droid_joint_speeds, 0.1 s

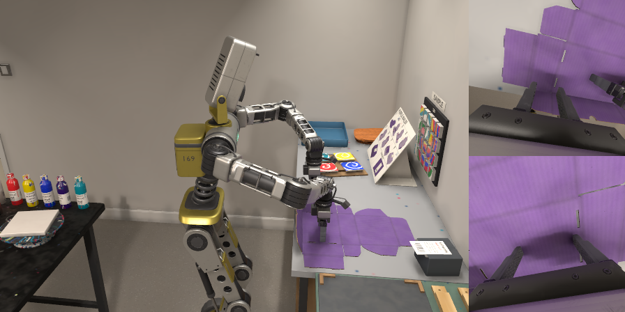R joints 78 28 -103 92 78 -72 70, 439 -103 15, 1 0 -100, -6 -100 0, 99. L joints 89 32 -103 103 85 -74 68, 424 91 92, 3 -6 -100, -6 -100 6, 40. Torso joints 439. Base. Camera 219 -1530 961, -7 91 -40, 100 7 -3

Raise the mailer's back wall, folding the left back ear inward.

[0.00, 0.01, 0.00, 0.01, -0.01, 0.01, 0.01, 0.09, -0.27, -0.37, 0.17, -1.42, 0.32, -0.02, -1.12, 0.64, 0.002, 0.000, 0.000, 0.00]
